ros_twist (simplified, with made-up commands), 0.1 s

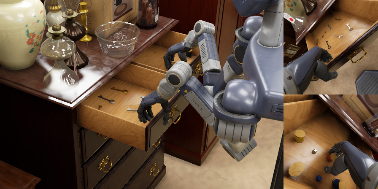R 406 -529 16, -1 1 -100, 98 -22 -1, 51, tips 15 14 124, 21 80 125, 4 80 126, -12 80 122, -28 82 109. L 360 -50 81, -13 6 -99, -93 33 14, 39, tips 15 -14 124, 20 -69 124, 4 -67 121, -13 -79 121, -27 -82 109. Camera 39 1247 1067, 23 -80 -55, -96 -29 2

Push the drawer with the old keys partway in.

right_twist: {linear: {x: 0.001, y: 0.000, z: 0.000}, angular: {x: 0.00, y: 0.00, z: 0.00}}
right_gripper: {position: 0.051}
right_thumb: {thumb_x: 0.000, thumb_y: 0.000, thumb_z: 0.000}
right_index: {index_x: 0.000, index_y: 0.000, index_z: 0.000}
right_middle: {middle_x: 0.000, middle_y: 0.000, middle_z: 0.000}
right_ring: {ring_x: 0.000, ring_y: 0.000, ring_z: 0.000}
right_little: {little_x: 0.000, little_y: 0.000, little_z: 0.000}
left_twist: {linear: {x: 0.005, y: 0.003, z: -0.001}, angular: {x: 0.00, y: 0.00, z: 0.00}}
left_gripper: {position: 0.050}
left_thumb: {thumb_x: 0.000, thumb_y: 0.000, thumb_z: 0.000}
left_index: {index_x: -0.001, index_y: -0.013, index_z: 0.001}
left_middle: {middle_x: 0.000, middle_y: -0.017, middle_z: 0.002}
left_ring: {ring_x: 0.000, ring_y: 0.000, ring_z: 0.000}
left_little: {little_x: 0.000, little_y: 0.000, little_z: 0.000}
